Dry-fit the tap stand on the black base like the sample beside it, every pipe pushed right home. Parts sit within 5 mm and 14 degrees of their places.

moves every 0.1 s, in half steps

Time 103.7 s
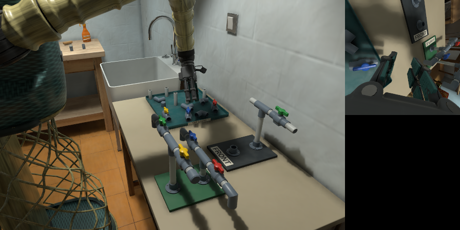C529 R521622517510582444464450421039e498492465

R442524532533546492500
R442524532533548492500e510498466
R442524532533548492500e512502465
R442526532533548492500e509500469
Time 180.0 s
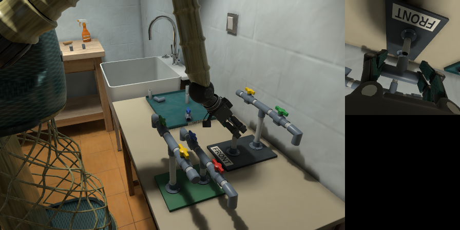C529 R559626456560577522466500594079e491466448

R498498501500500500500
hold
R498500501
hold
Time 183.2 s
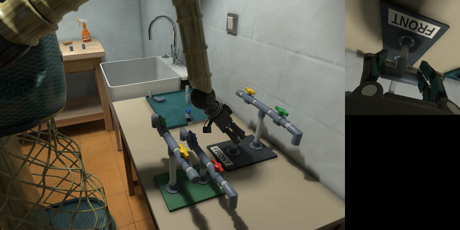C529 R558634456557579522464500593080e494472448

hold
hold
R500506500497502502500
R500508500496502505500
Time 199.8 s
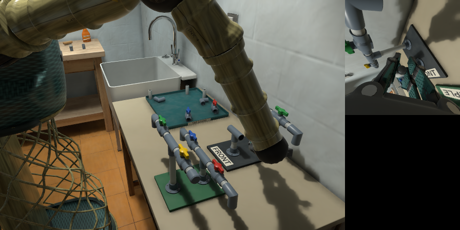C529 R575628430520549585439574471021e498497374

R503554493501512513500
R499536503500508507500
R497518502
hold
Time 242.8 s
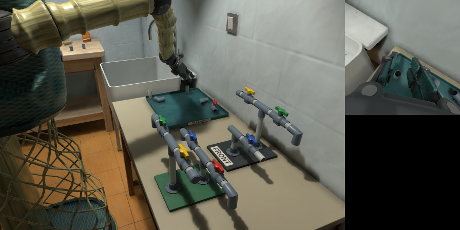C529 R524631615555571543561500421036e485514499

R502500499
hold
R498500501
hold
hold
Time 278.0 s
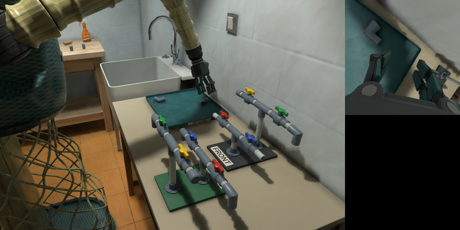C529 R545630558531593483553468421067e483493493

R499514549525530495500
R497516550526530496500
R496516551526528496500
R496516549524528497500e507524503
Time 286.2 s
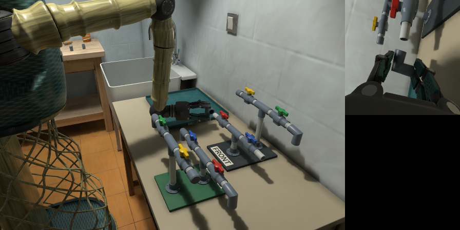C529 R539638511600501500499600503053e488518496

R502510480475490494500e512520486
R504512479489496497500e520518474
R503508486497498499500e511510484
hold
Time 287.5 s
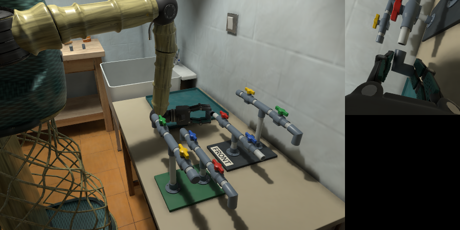C529 R540640507600499504501600495053e491521492

R508494486
R509494483502498499500
R508496486
R504498488
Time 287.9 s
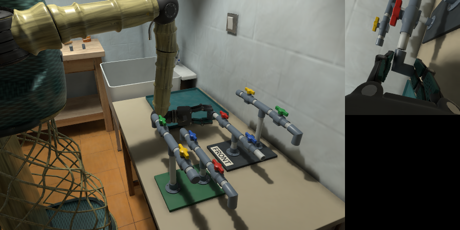C529 R541639504600498505502600496053e491520491

R504498491
hold
R501500497
hold
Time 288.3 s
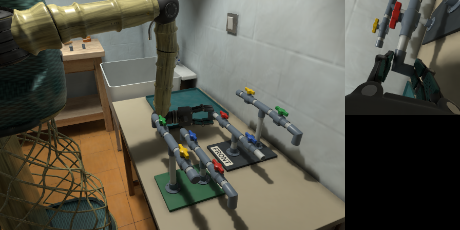C529 R542639503600498505502600496053e492520490

hold
hold
R501496495
R504494488500502500500
R507494484
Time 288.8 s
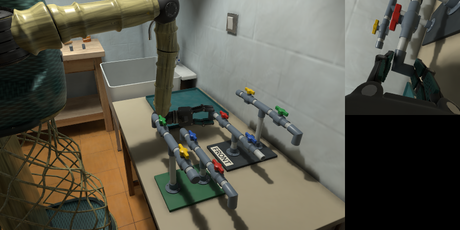C529 R542638502600498504502600496053e492520490

R506494483503500501500
R506494483505500501500
R507494484505500501500
R506496490
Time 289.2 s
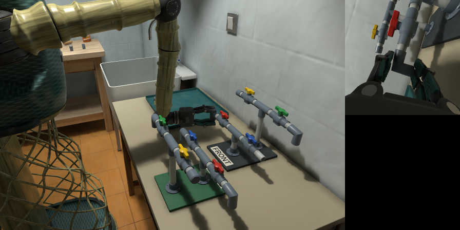C529 R544637498600499504501600499053e493518487

R503498493503500501500
R501500495
R501500495503500501500
R502500492
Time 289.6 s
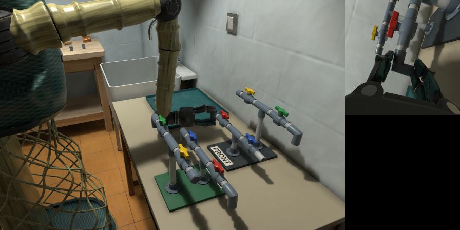C529 R544637498600499504501600500053e494518487

R502500492501502502500
hold
hold
R501504495500502500500
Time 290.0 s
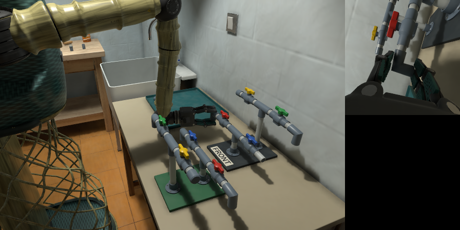C529 R544637497600500504500600500053e494517486

R501506495497502499500
R502510496493502497500
R501510497491502496500
R501510497492502498500
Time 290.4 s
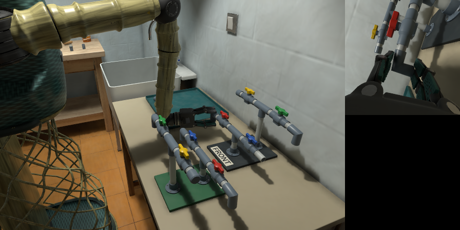C529 R544638498600498504502600496053e493520488

R502508499493500500535e502510499
R502506499495500499500e502510499
R501504497
hold
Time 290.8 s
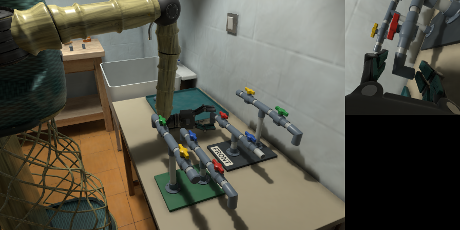C529 R544640497600497504503600492088e493521489

R498500501
R498500501
hold
hold
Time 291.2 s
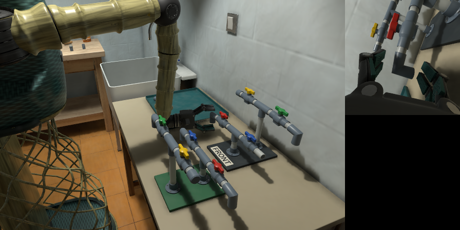C529 R544640497600497504503600492088e493522489

R477500500
R455496499
R445480498
R447458501499500498479
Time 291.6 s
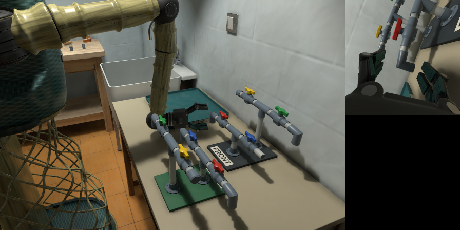C529 R535637497600497504503600492088e492520491

R456434512
R467416522e482422506
R476416526e482420501
R482426525e480430502
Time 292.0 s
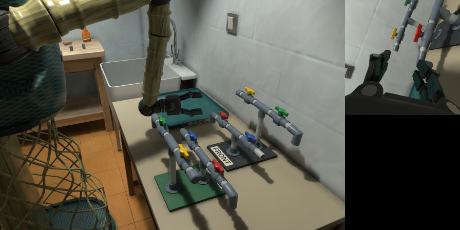C529 R528620502600497504503600491067e488505492

R488446519e483448503
R492464514e488466503
R495484508e496484500
R499494503
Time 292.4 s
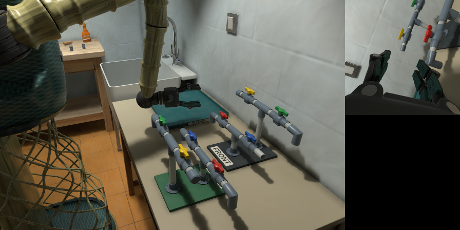C529 R526614504600497504503600491067e485497492

hold
hold
hold
hold
R498502501503500501500
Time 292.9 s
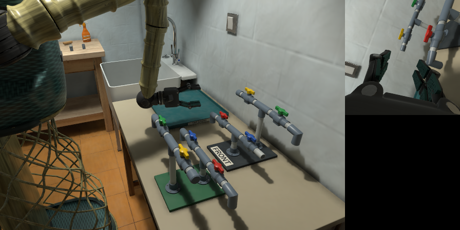C529 R527614504600497504504600492067e485497492

R498502504505500501500
R497504507508500502500e498500504
R498504508511498503500
R494506510515498502500e499502503
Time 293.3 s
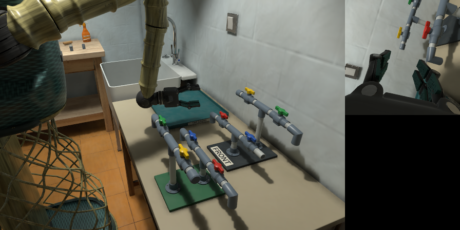C529 R526615506600498505502600499067e485497493

R494508510519498505500e502504499
R494510513522498506500e499504503
R493510516525498506500e499504503
R490510518527498507500e502506499
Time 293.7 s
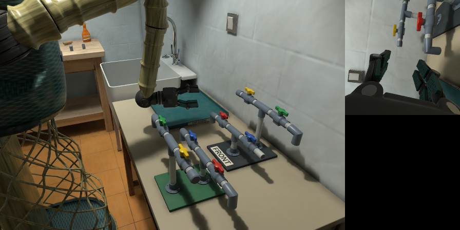C529 R525617509600501506498599516067e485498493

R489510521529498506500e503506498
R489512521533498508500e502506499
R490514522536498509500e501506502
R488514526538498510500e501506502
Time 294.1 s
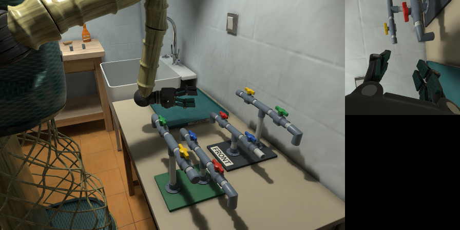C529 R523619512600505507493593537067e486500493

R486514527541498510500e503508498
R486514527544500511500e502508499
R484514528547500512500e501508502
R483516531547500512500e503508501
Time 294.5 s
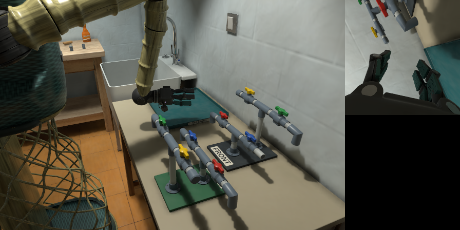C529 R519623519599510511485572568067e486501493

R482516532548500514500e501510502
R481516535550502514500e501508502
R481514535553502515500e501508502
R479514536554502517500e503508498
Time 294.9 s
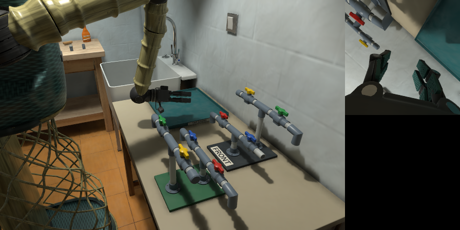C529 R515626527598516514481539590067e487503493

R478514537555504518500e503508498
R479514538557504517500e501510502
R477514539558504519500e501510502
R477514539559506521500e503510498
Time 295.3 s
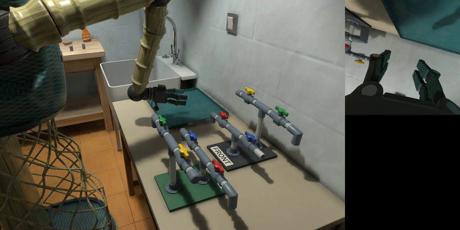C529 R510630535596522519482495598067e487505493

R477512539559508521500e505510497
R475512540559508521500e503510501
R473508541559508521500e501508502
R473508541558510523500e502510499
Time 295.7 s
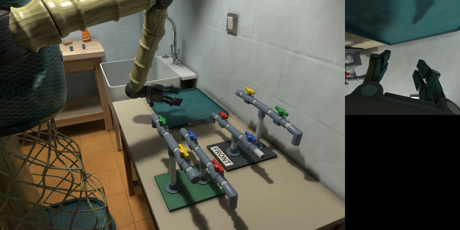C529 R505632544593528523493451587067e488508493

R473508541559510525500e502510499
R475508540559512525500e501510502
R475506540558512523500e503510501
R475504540557512525500e503510498
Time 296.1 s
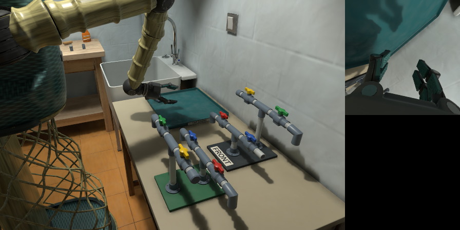C529 R500634553590533528512419558067e488510493

R473504541557512525500e503510498
R474502539555514526500e503510498
R474502539553514527500e503508498
R476500538553514527500e502506499
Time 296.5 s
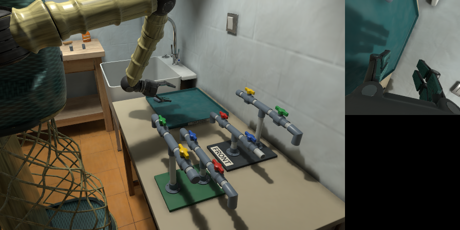C529 R494634561586538533533408519067e489513493

R476500538553514527500e499508503
R478498537550514526500e502508499
R478496537549516527500e502508499
R478498534546516526500e503508498
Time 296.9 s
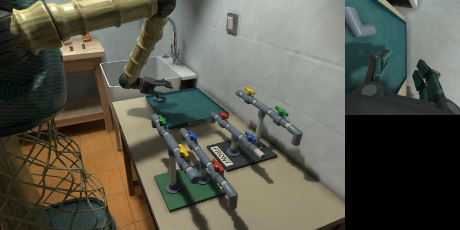C529 R489634569583541538551416480067e489515493

R480496533543514526500e502508499
R479496531542514524500e503508498
R481494530540514525500e502508499
R482494529538514524500e502506499
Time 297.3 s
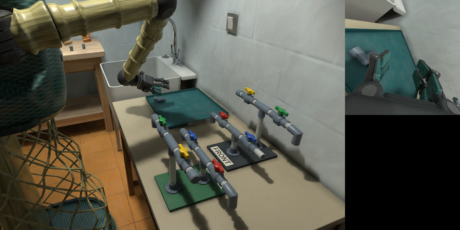C529 R485633575580544542560435454067e490516493

R483494526537512522500e500506500
R482494525534512522500e500506500
R484494524531512521500e502506499
R486494523530512519500e502506499
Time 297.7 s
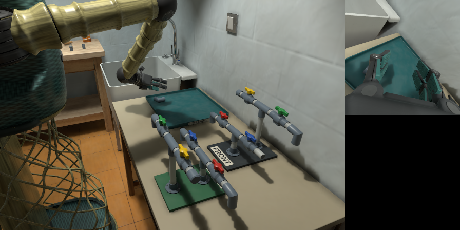C529 R482631581576545546563462432067e490518493

R486494520527510519500e502506499
R487496517524508516500e502506499
R491494517523508514500e500504500
R490496515520508514500e500504500
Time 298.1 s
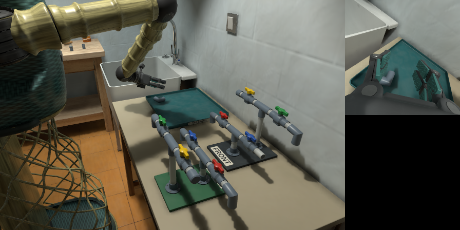C529 R479631585574546549561483423067e490519493

R492494514517508513500e500502500
R493494511514506512500e500502500
R492498510512504509500e502504499
R495498508510504506500e502504499
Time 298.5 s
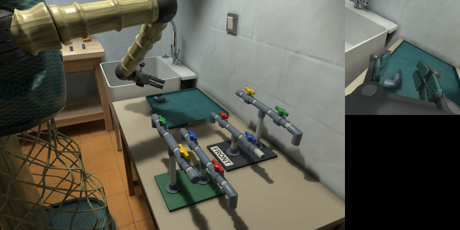C529 R477630588573547550558496419067e490519492

R497498507508504505500e500502500
R498498504505502504500
hold
hold
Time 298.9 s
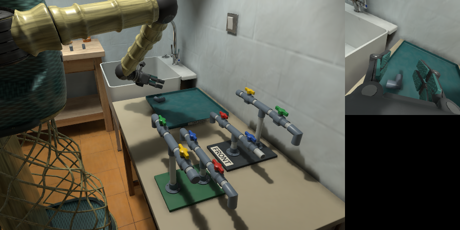C529 R477630588572547551557500418067e491520492

hold
R498520501
R498540501
R498552501e496540512
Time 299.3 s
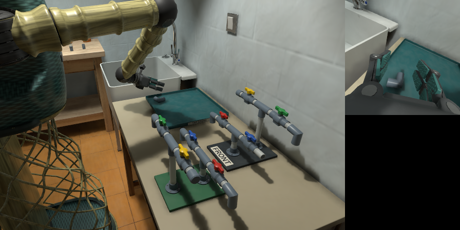C529 R477635588572547551557500418067e490524493

R500556500e494542513
R500552500
R497550499
R498546501
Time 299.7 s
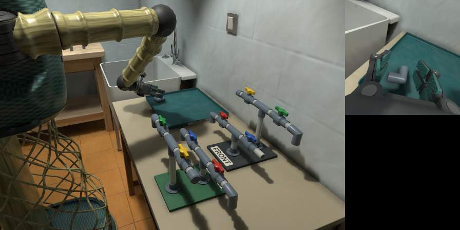C529 R477646588572547551557500418067e489532495

R498544501e493532509
R500534500e493520509
R499526498
R499516498
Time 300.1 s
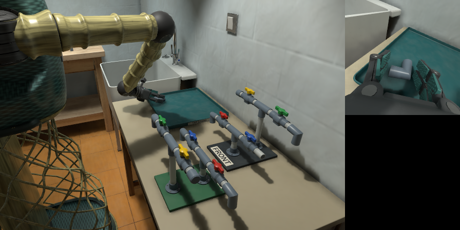C529 R477653588572547551557500418067e488538497

hold
hold
R500498500500500500460
R500498500500500500460
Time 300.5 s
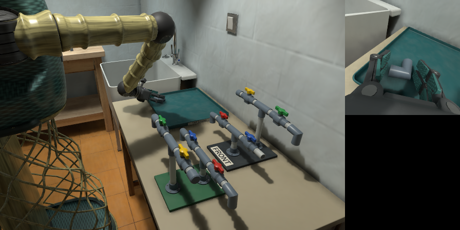C529 R477654588572547551557500418061e488539497

R500500500500500500460
R500500500500500500460
R500500500500500500490
R500500500500500500490
R500500500500500500490
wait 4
R500476500
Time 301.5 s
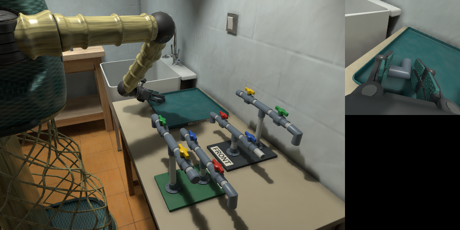C529 R477654588572547551557500418053e488539497

R500450500
R500424500
R499408498e508424486
R501396495e510412478
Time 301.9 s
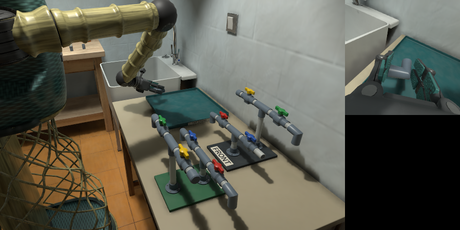C529 R477636588572547551558500418053e490527494

R504390488e510410471
R510392478e511410461
R513394471e510408454
R512406470
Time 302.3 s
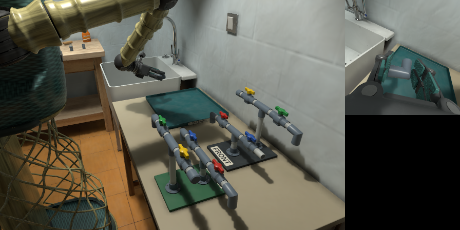C529 R479613583572547551558500418053e492508486

R511418472
R508440479
R506460487
R504480495
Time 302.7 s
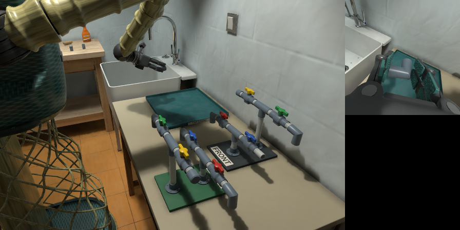C529 R480601579572547551557500418053e494497478

hold
hold
hold
hold
B500500494
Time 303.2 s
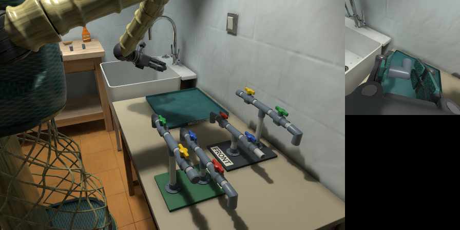C529 R481601579572547551557500418053e494496477

B500500480
R501500497 B500500463
B500500451
B500500450
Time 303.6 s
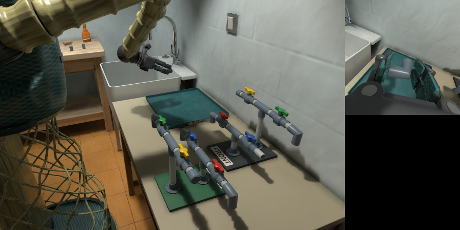C529 R491601566577547543549500413053e494496463

B500500460
B500500478
hold
R499500505
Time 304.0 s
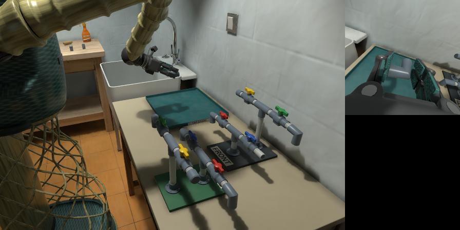C529 R498601554580547538543500410053e493496451

hold
hold
hold
R500472500
